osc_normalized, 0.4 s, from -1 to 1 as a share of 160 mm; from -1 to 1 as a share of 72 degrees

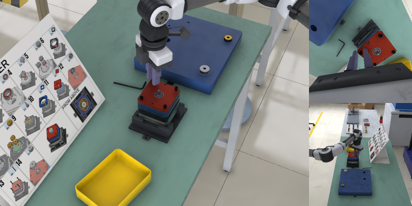R 748 219 119, 0 0 -100, -92 38 0, 17. Camera 203 979 1024, 39 -55 -73, -81 -59 1

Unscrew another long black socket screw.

[-0.002, 0.001, 0.002, -0.001, 0.006, -0.652, 0.69]
